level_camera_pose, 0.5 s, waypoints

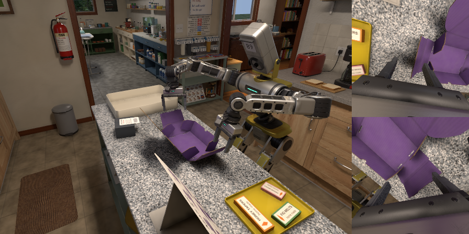R -12 533 1117, 7 99 -10, -99 7 8, 110. L 189 538 758, -21 98 3, -46 -13 88, 66. Base. Camera 1529, 0 47 88, 100 1 0
R497633529507599490401507508110 L547634439479598503454487588066 B500500500

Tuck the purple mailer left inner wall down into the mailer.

R502642520500600500412500453110 L552634433481598491453499588066
